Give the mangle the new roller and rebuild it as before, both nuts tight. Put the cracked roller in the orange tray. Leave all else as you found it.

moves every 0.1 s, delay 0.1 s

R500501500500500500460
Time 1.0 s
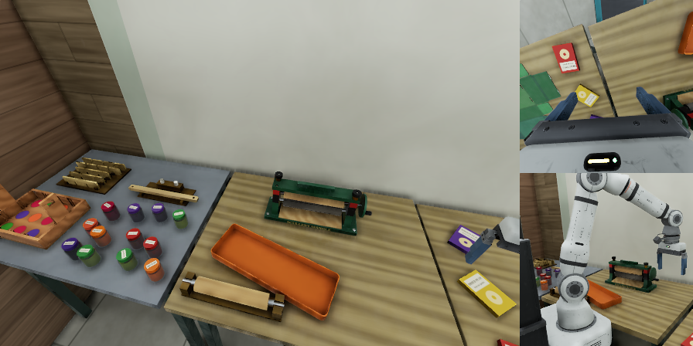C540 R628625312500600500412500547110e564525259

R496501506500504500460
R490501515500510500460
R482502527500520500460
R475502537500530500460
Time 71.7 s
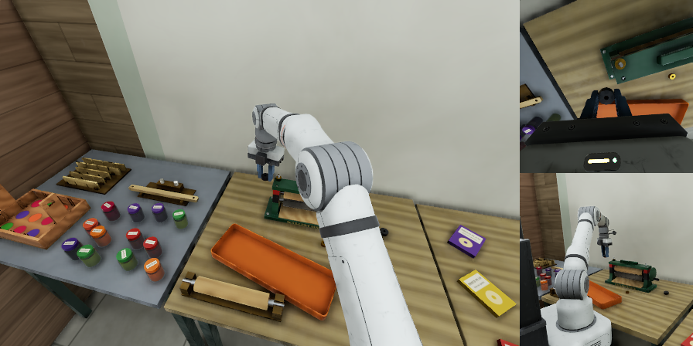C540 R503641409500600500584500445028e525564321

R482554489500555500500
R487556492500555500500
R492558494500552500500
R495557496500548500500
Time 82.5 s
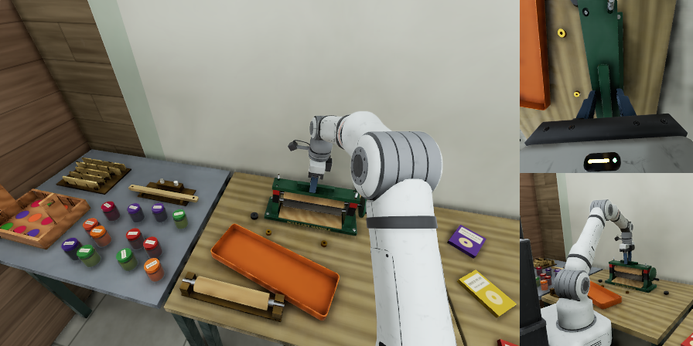C540 R547646405500600500526500596037e544557318

hold
hold
R500501499500500500471
hold
hold
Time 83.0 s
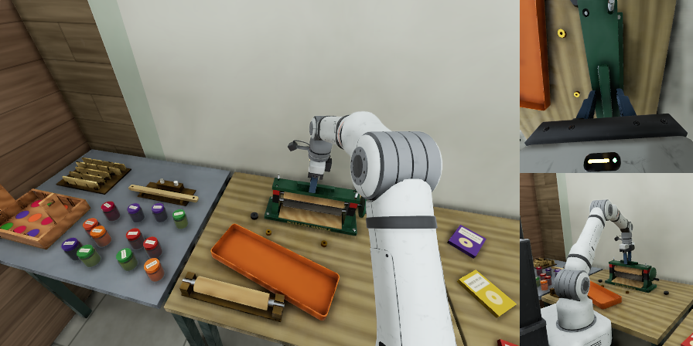C540 R546646405500600500526500596034e544557318

hold
R500501500
hold
R500495500
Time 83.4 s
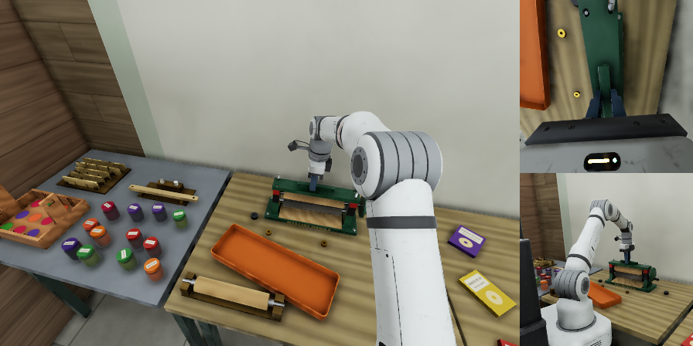C540 R547646405500600500526500596016e544557318

R500485500
R500473500
R500465500
R503466494
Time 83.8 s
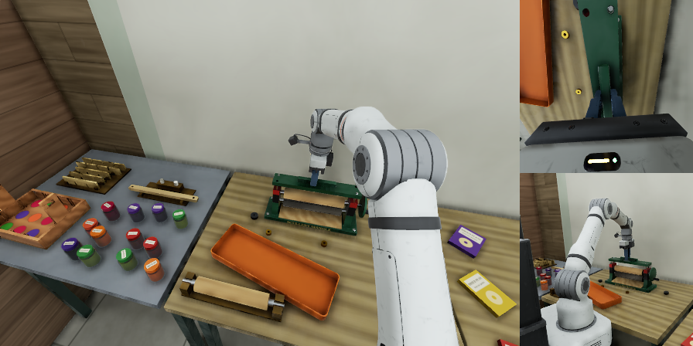C540 R547639405500600500526500596016e544555316

R509472484
R516483470
R522494458
R526504452
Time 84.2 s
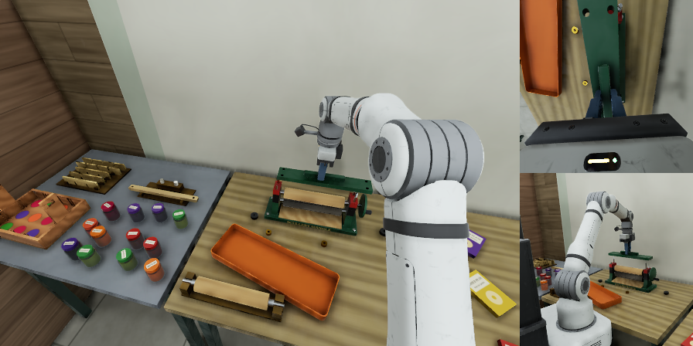C540 R551629396500600500526500596016e546548309

R527510450
R526514451
R525516451
R526517451
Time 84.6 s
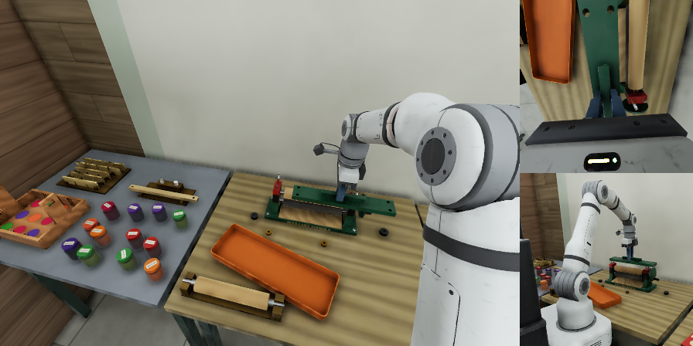C540 R561633376500600500526500596016e549537294

R526518452
R526518452
R525519452
R525521453
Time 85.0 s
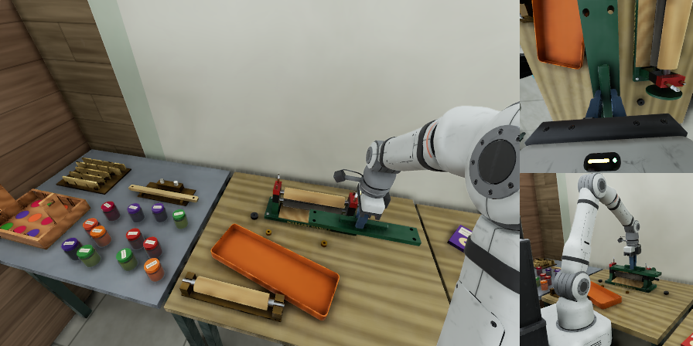C540 R571641356500600500526500596016e552531283

R524523454
R524525455
R524526455
R523529456
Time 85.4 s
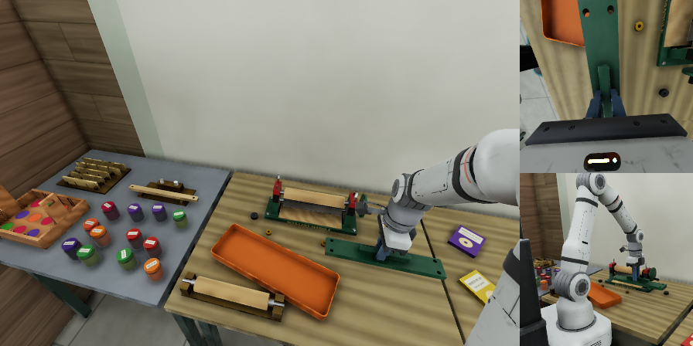C540 R581650337500600500526500596016e556528275

R522533458
R520538463
R517542468
R512542476
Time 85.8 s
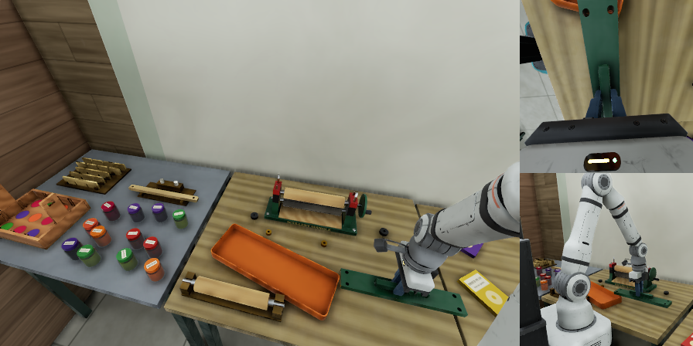C540 R589664320500600500527500596016e562529275

R507539486
R503530494
R501520498
R500510499
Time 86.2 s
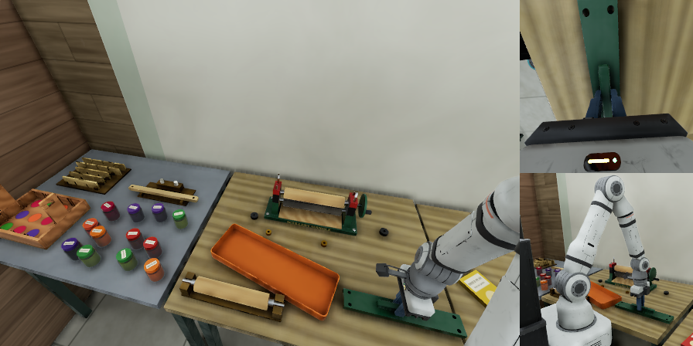C540 R591679314500600499527500596016e570535283

hold
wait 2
R500501500500500500540
R500501500500500500540
R500501500500500500540
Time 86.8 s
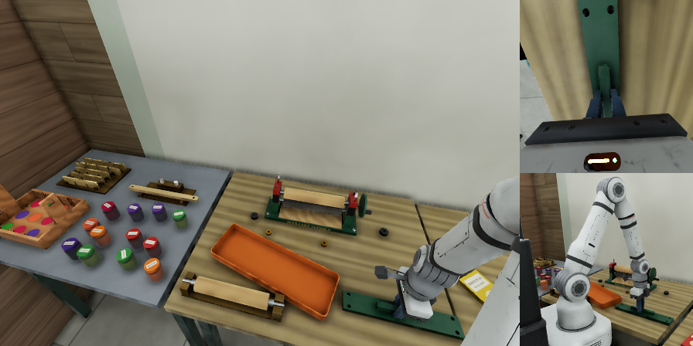C540 R591680314500600500527500596016e572536286

R500500500500500500540
R500501500500500500540
R500501500500500500539
hold
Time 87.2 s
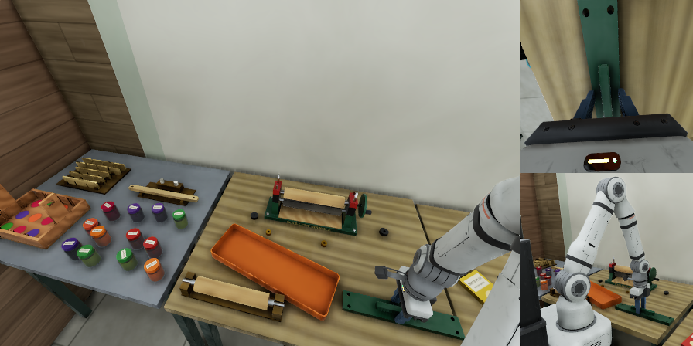C540 R591680314500600500527500596047e572536286

hold
hold
hold
R500495500
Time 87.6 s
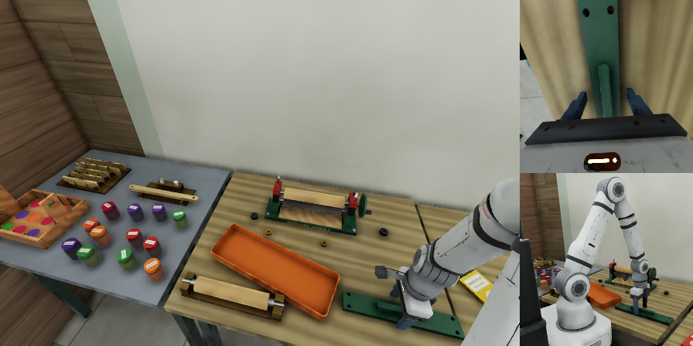C540 R591680314500600500527500596073e572536286

R500484501
R494474507
R485469518
R476471530
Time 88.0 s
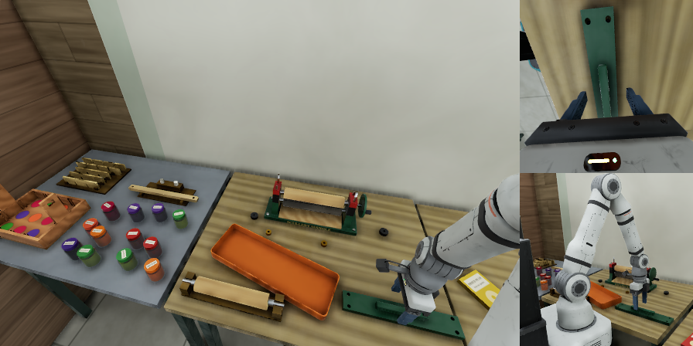C540 R590672317500600500527500596073e568533281

R469476538
R466480542
R465482543
R465482543
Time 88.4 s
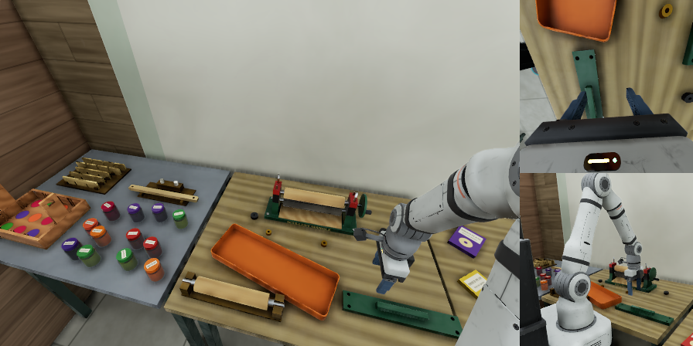C540 R578662332500600499527500596073e559530280

R465482543
R465482543
R465482543
R465481543
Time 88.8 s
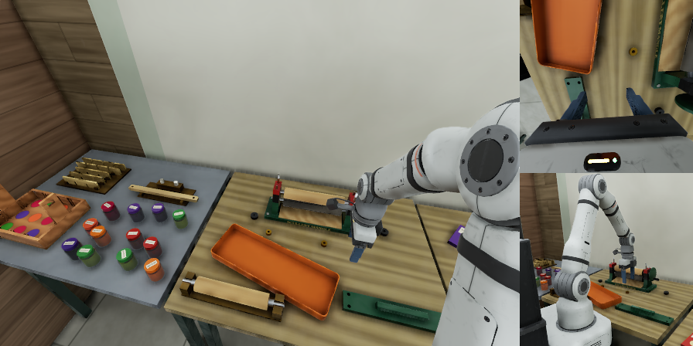C540 R564654350500600499527501596073e552532284

R465481543
R465482543501500500500
R465482543
R466482543
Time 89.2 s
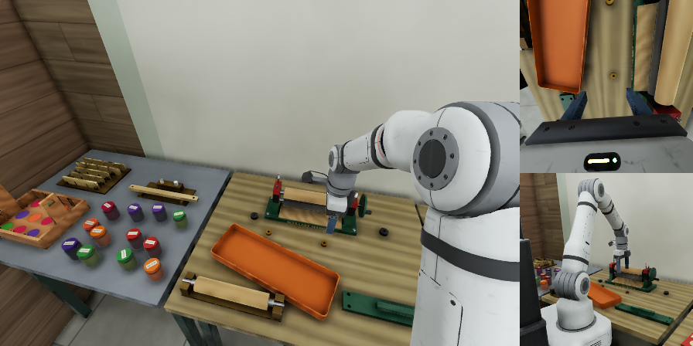C540 R550646369501600500527500596073e546535291

R466482543
R465482543
R465481543
R465481543
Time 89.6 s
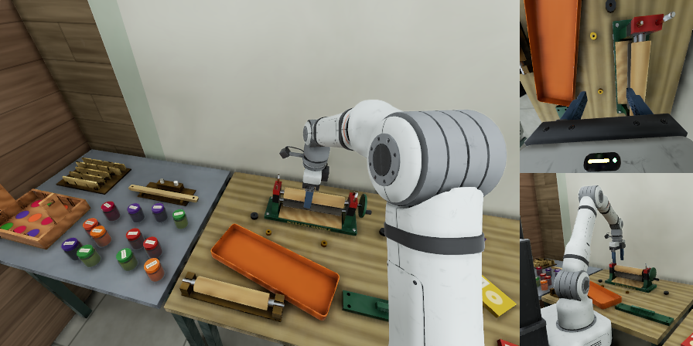C540 R536638387500600500527500596073e541541301

R465482543
R466488541
R470497538
R476514531
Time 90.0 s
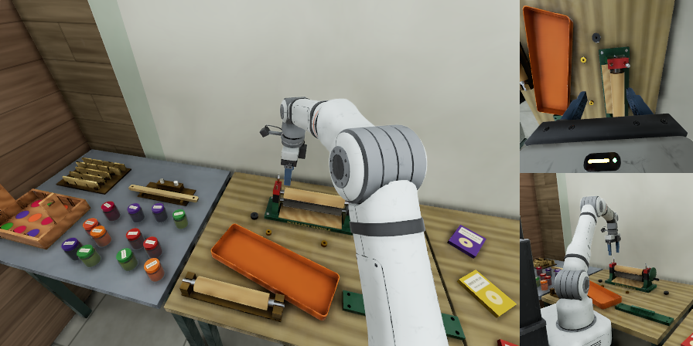C540 R523631404500600500526500596073e534552313

R482535522
R489548513
R495549506
R499539502
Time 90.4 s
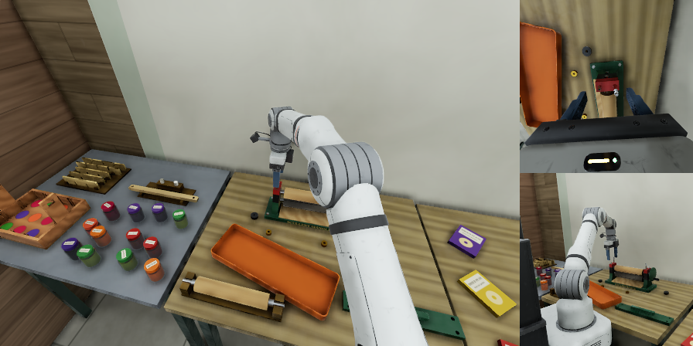C540 R516645413500600500526500596073e530565323

R500526500
R500514499
hold
R500501500
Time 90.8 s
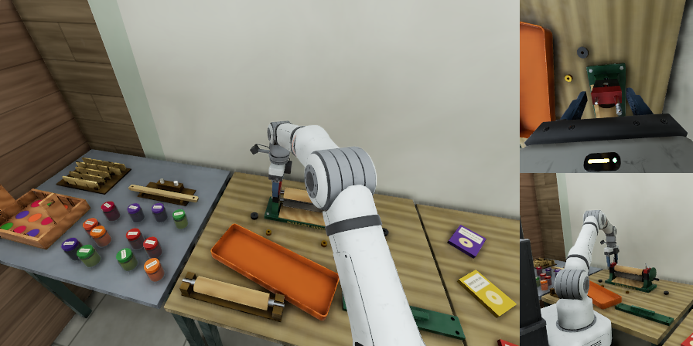C540 R516654413500600500526500596073e529569325

hold
hold
hold
R500501500500500500469
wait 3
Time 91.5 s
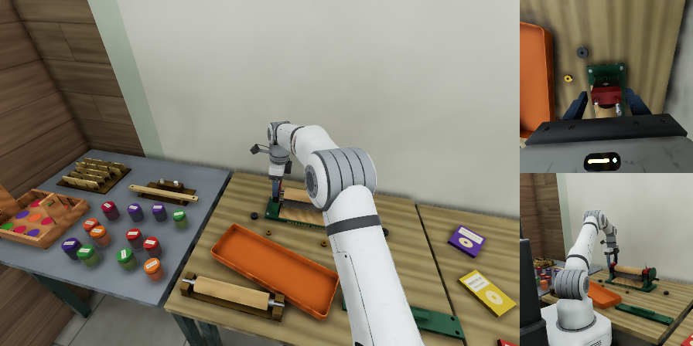C540 R516654413500600500526500596066e529569325

hold
hold
hold
hold
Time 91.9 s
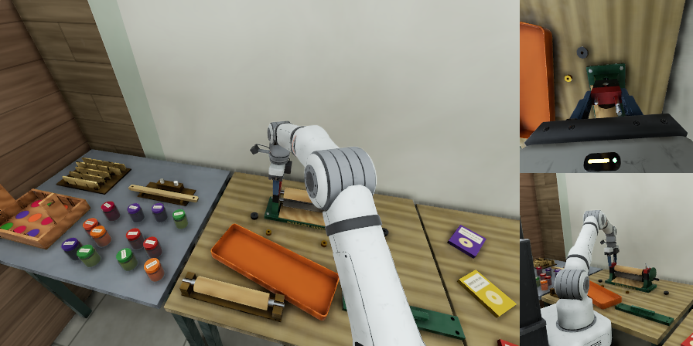C540 R516654413500600500526500596051e529569325

R500495500
R500485500
R500474500
R500467499
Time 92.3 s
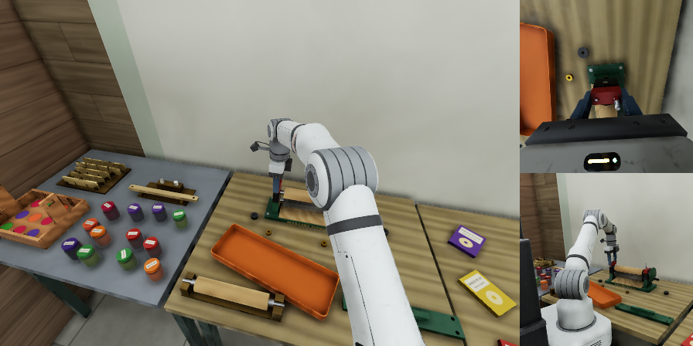C540 R516650413500600500526500596051e529568325

R500465499
R500465499
R504474495
R509488487
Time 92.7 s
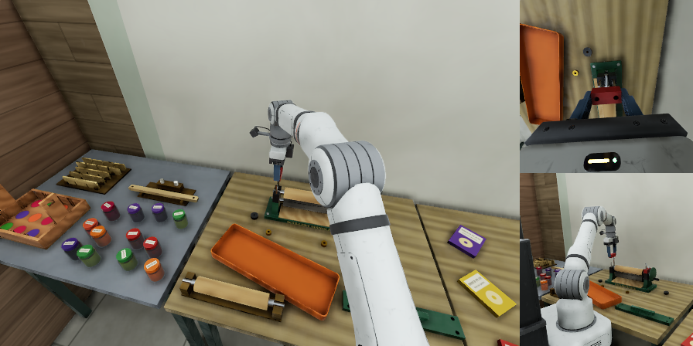C540 R516636413500600500526500596051e530564322

R516506477
R521521469
R524531465
R524536465
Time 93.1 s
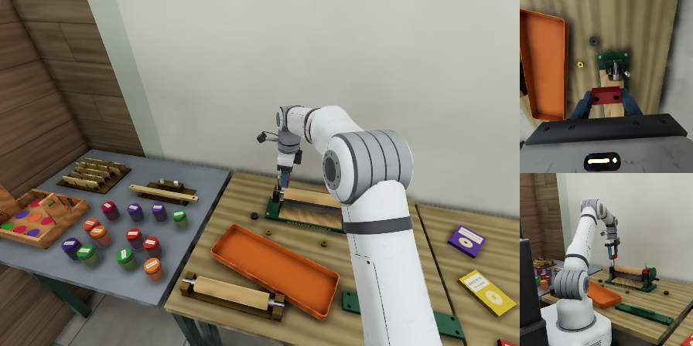C540 R523640403500600500526500596051e533555316

R524539466
R523540466
R522540467
R522540468
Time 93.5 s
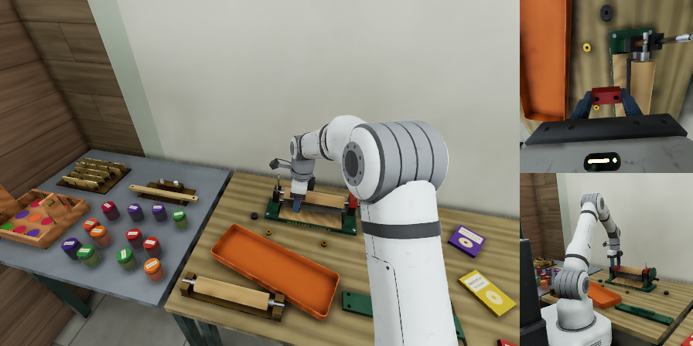C540 R532655388500600500527500596051e537549310

R522542469
R521544470
R517542475
R511537483
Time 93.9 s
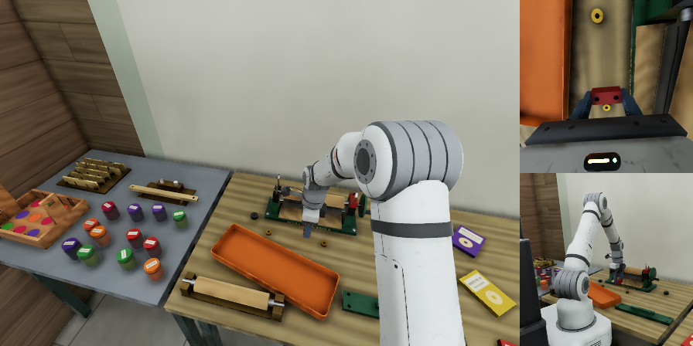C540 R540672376500600500526500596051e541549310

R506528492
R502518497
R500509499
hold
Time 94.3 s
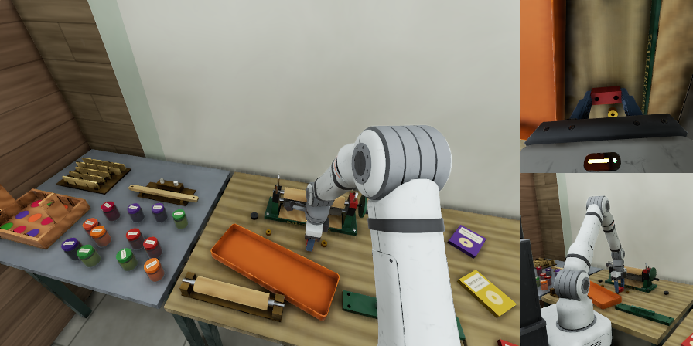C540 R543682372500600500527500596051e542552314

hold
R500501500
hold
R500501500500501500521
hold
R500501500500500500500
hold
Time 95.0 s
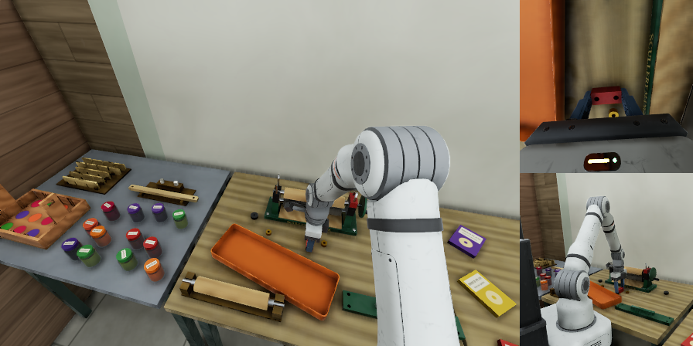C540 R543683372500600500527500596056e542553314

hold
hold
R500495500
R500486500
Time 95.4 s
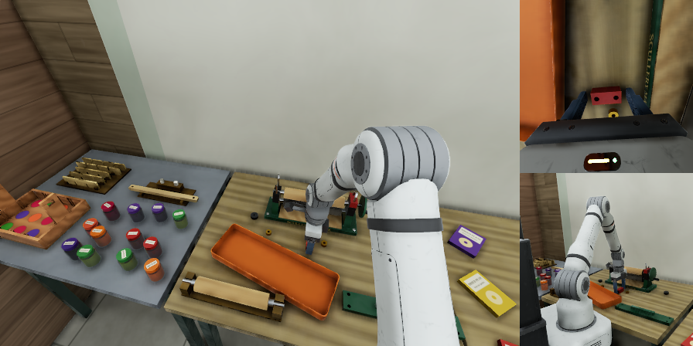C540 R543683372500600500527500596072e542553314

R502473501
R506461504
R513455509
R521455513
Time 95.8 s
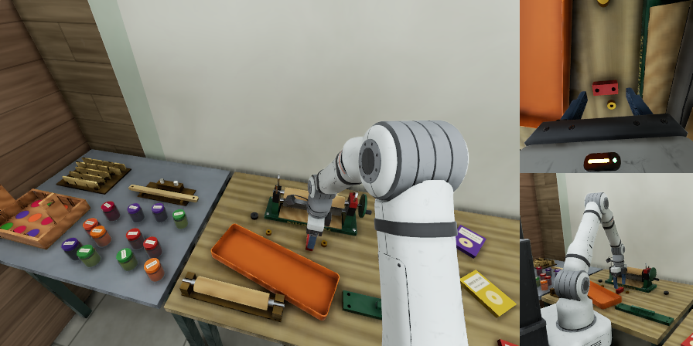C540 R544672373500600500527500596072e543548309

R528459517
R532462520
R535467522
R537470523
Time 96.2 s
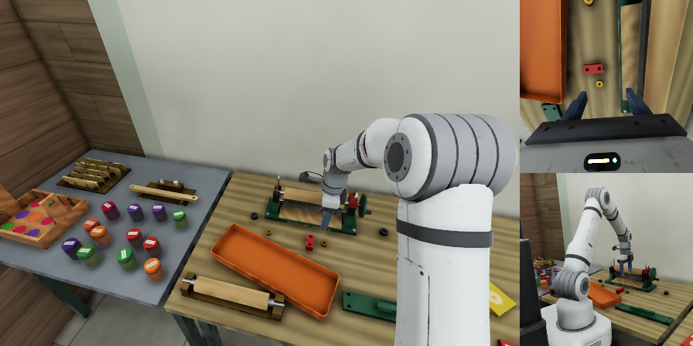C540 R554655379500600500527500596072e548543304

R540474524
R541478525
R539490524
R534505521
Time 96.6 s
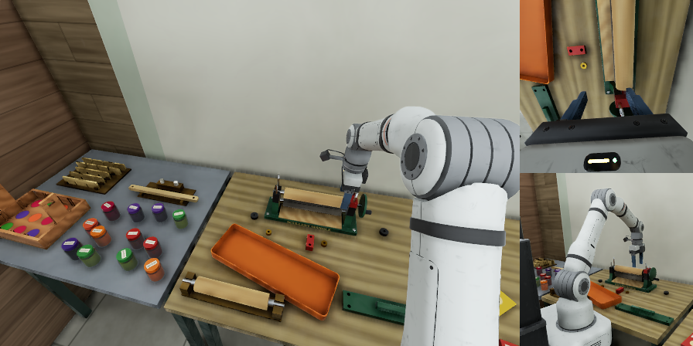C540 R570643388500600500527500596072e555546306

R524519515
R513530509
R505530503
R501522500
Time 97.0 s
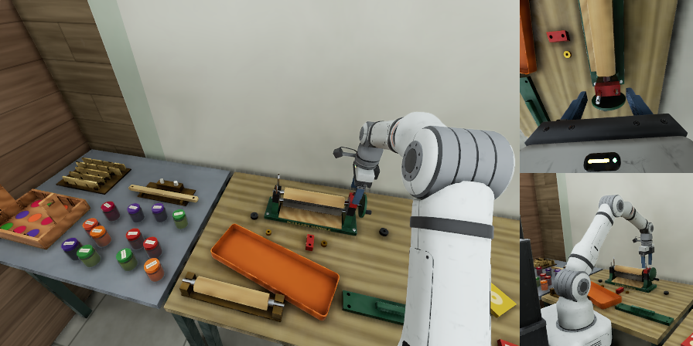C540 R581648395500600500527500596072e560553313

R500511500
R499505500
hold
hold
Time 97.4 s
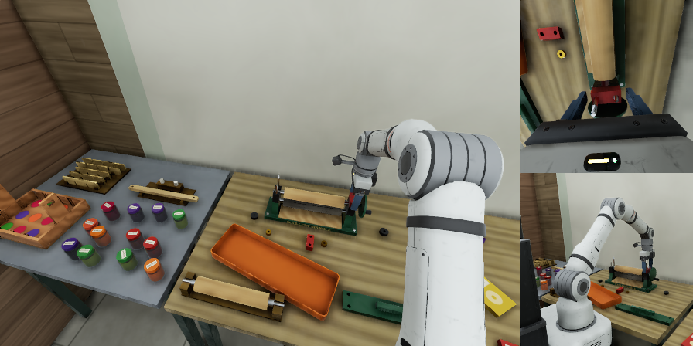C540 R582654395500600500527500596072e561555314

R500501499
hold
hold
R500500500500500500469
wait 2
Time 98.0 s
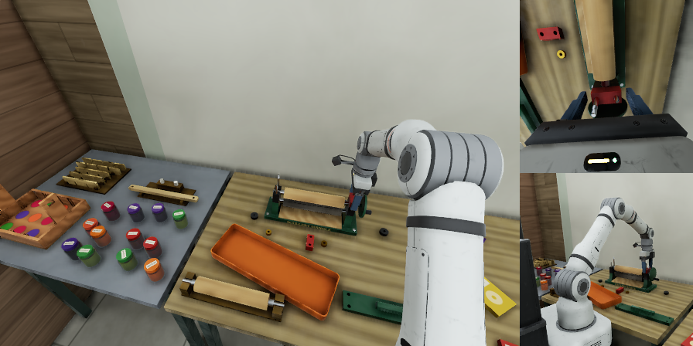C540 R581654395500600500527500596070e561555314

hold
hold
hold
R500495500
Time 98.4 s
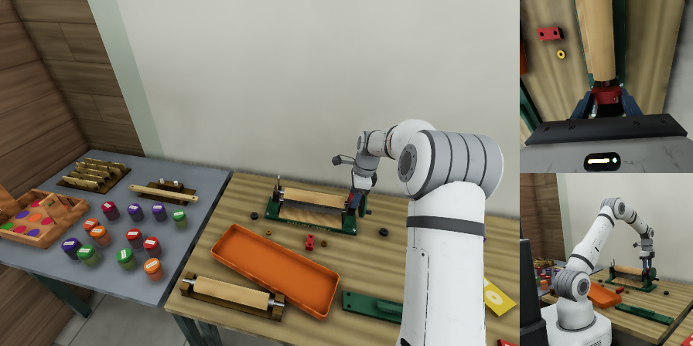C540 R581654395500600500527500596051e561555314

R500485500
R500473500
R500466499
R500464499
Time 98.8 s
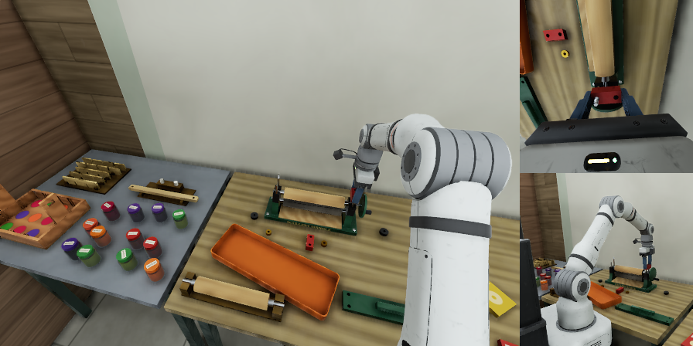C540 R581647395500600500527500596051e560553313

R501465498
R505474492
R512489481
R519507470
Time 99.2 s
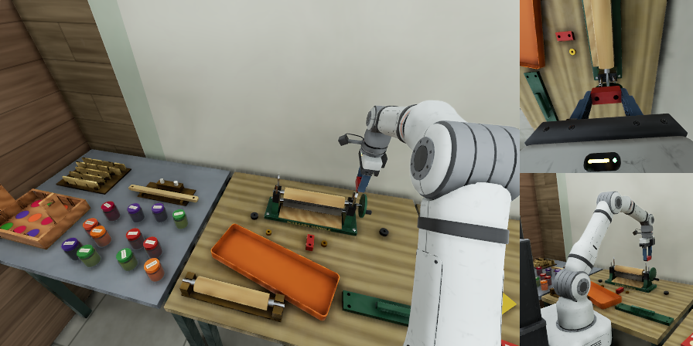C540 R583634393500600500527500596051e560549308

R524522463
R525533462
R523541464
R519547470
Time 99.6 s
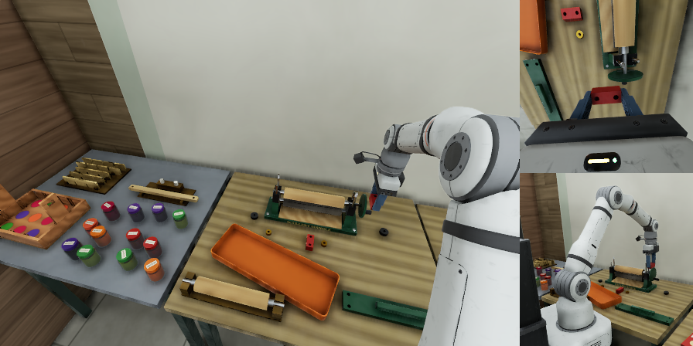C540 R592643378500600500527500596051e563543301

R515551476
R511555482
R508557487
R504554492
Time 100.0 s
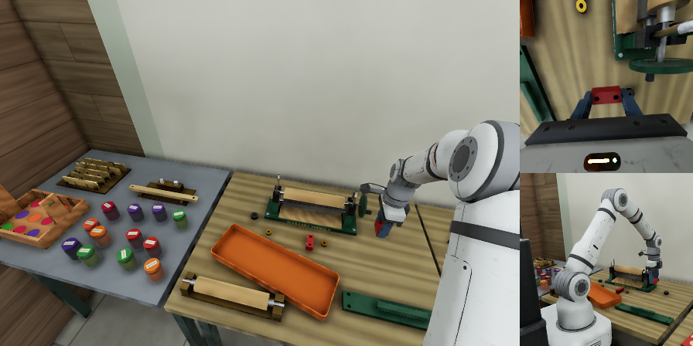C540 R597665369500600500527500596051e568546302

R502546497
R501533499
R500520499
R500510499
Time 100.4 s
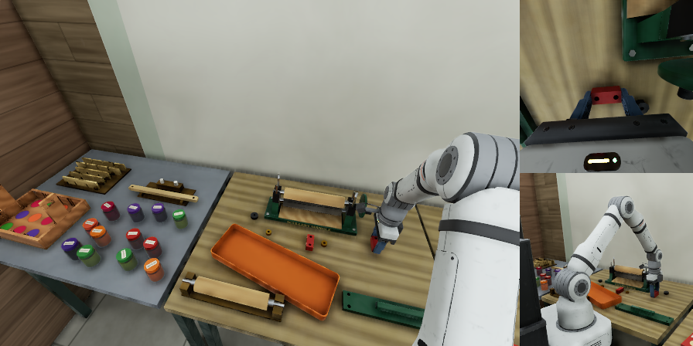C540 R598681367500600500527500596051e572554310

hold
hold
R500502500500500501513
hold
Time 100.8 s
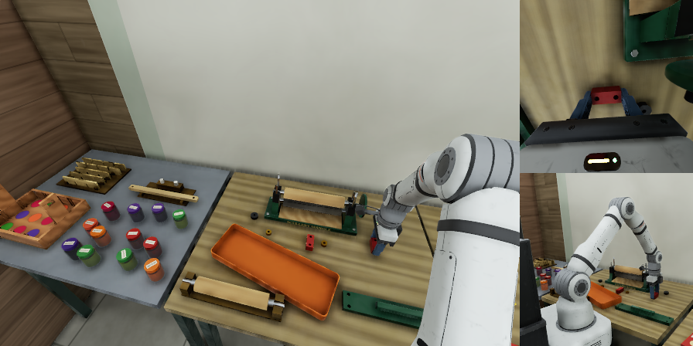C540 R598683367500600500527500596051e573556311

R500502500500500500500
hold
R500498500
R500489500
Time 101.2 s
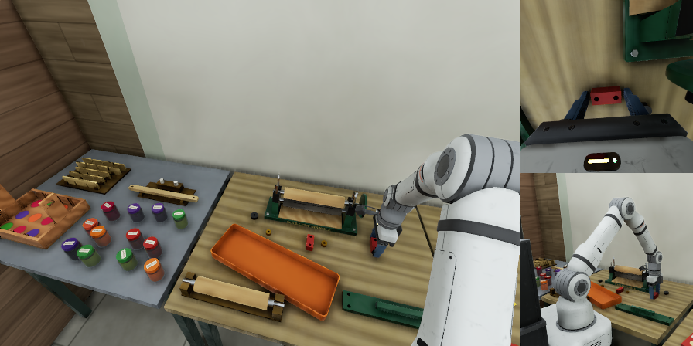C540 R598683367500600500527500596064e573556311

R500477500
R499463500
R498453501
R496447503
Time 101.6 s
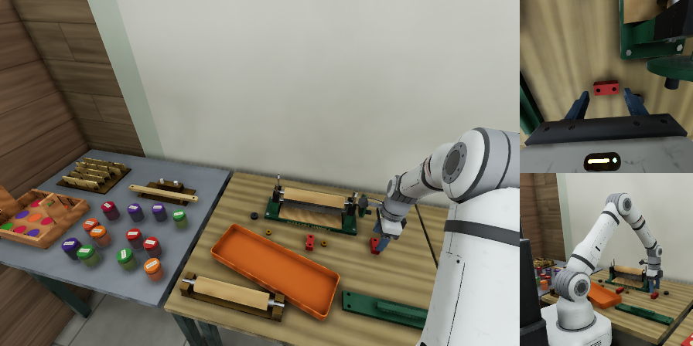C540 R598671367500600500527500596064e571551307

R494445505
R490445508
R485447512
R477453518
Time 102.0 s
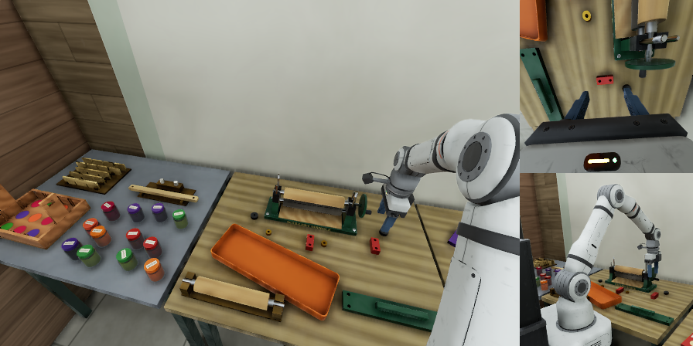C540 R595649370500600500527500596064e566542298

R469461523
R461476529
R457491533
R455506534
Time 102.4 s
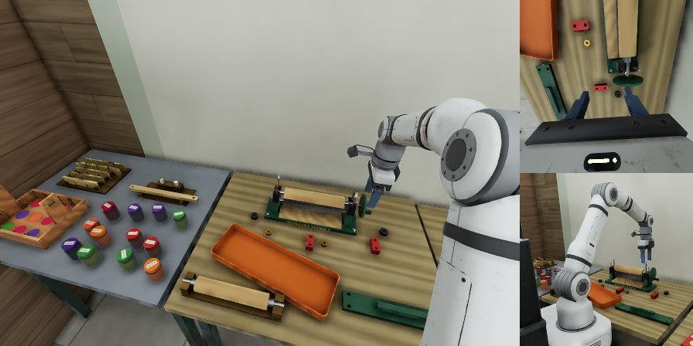C540 R582634380500600500527500596064e559540297

R456516534
R457523532
R459528531
R464532527
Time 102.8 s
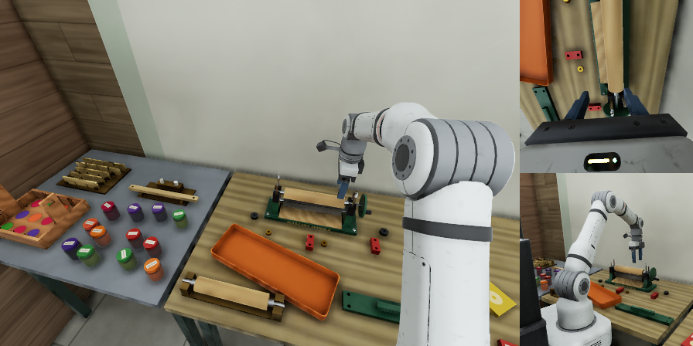C540 R564641394500600500527500596064e553547308

R471535522
R484537513
R494535505
R500527500
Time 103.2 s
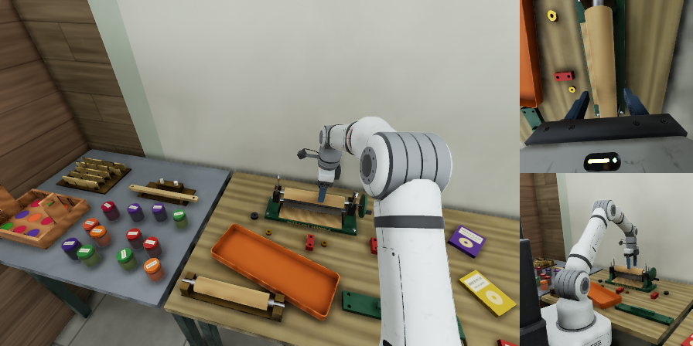C540 R555655402500600499527500596064e548557318

R500517499
hold
hold
hold
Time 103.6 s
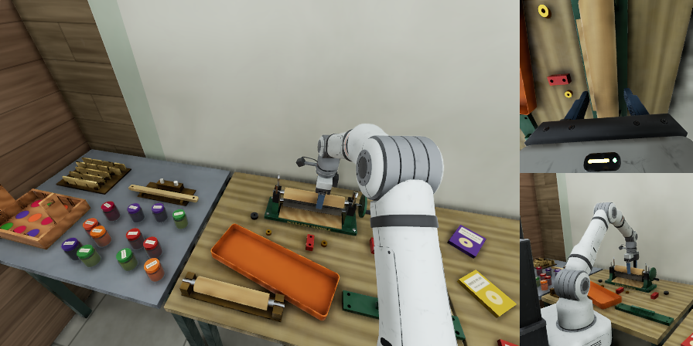C540 R554661402500600500527500596064e548560320

R500501500
hold
hold
R500501500500500500467
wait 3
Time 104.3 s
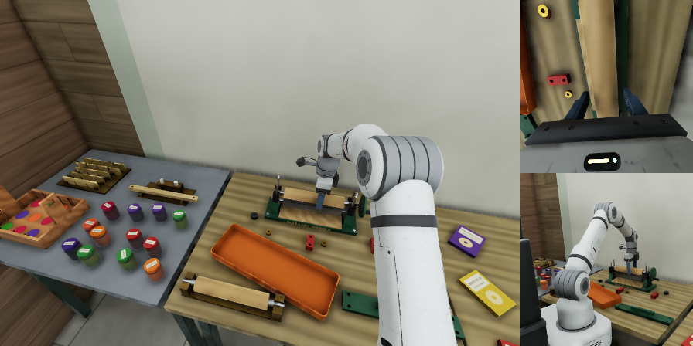C540 R554661402500600500527500596060e548560320

hold
hold
R500499500
R500489500
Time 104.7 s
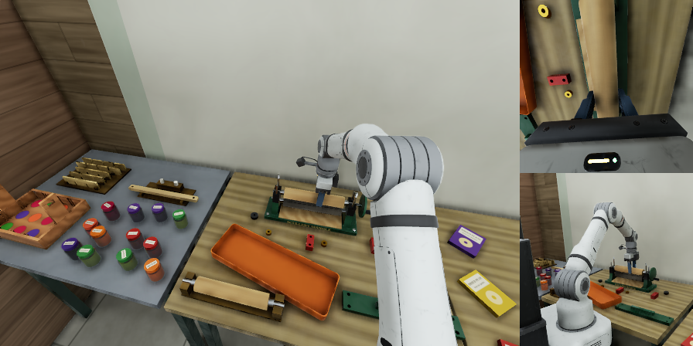C540 R554661402500600500527500596041e548560320

R500478500
R500465500
R500457499
R500455500
